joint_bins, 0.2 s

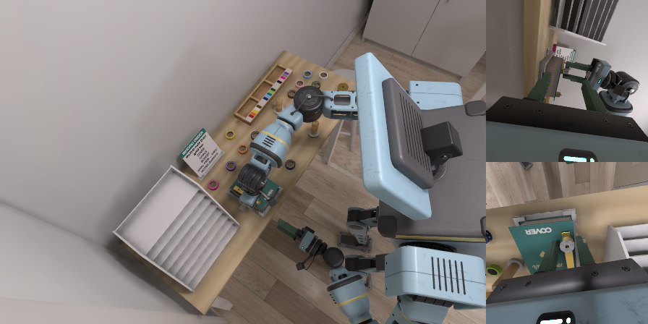R joints 112 6 -98 72 -91 81 -94, 543 9 81, 0 0 -100, 34 94 0, 34. L joints 27 38 -53 123 113 35 -1, 436 88 70, 91 -42 1, 0 2 100, 60. Torso joints 412. Base. Camera 417 404 1224, 16 -42 -89, -98 -18 -9

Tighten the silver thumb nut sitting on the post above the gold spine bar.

128 128 128 128 127 128 44 78 128 128 128 128 128 128 128 138 128 128 128 128
